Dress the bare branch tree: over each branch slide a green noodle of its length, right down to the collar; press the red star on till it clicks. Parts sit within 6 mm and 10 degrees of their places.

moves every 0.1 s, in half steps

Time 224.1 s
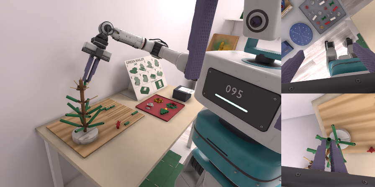C526 R439580438468588466582544537011e528544482 L529522297500600500459500591128e594477267

hold
hold
R501506491
R503510485
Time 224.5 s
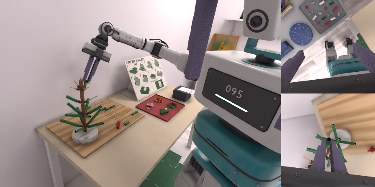C526 R439580437469588465582544537011e528544482 L529522297500600500459500591128e594477267

R503510482
R503510482
R504516471
R507522460
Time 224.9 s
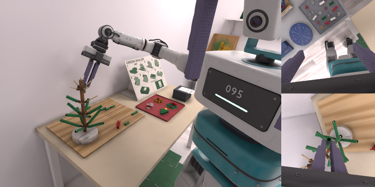C526 R440584431469588466582543537011e528544482 L529522297500600500459500591128e594477267

R507524460
R506520465498500499511
R502510480
R502504494500500500500
